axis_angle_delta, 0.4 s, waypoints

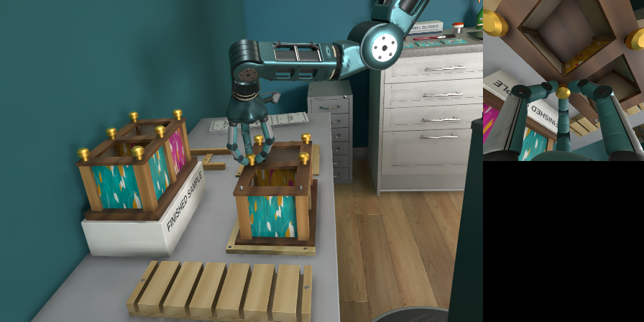R 243 431 155, -1 1 -100, -98 22 1, 20, tips 0 -19 152, 15 9 152, -16 9 152. Base. Camera -560 735 525, 86 -30 -40, -37 -92 -11

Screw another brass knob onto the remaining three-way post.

position: 0.1 0.1 0.0; rotation: -0.05 -0.08 1.00 5.0; gripper: 2.7; thumb: 0.0 -0.4 0.0; index: 0.2 0.1 0.0; middle: -0.3 0.1 0.0
base: 0.0 0.0 0.0
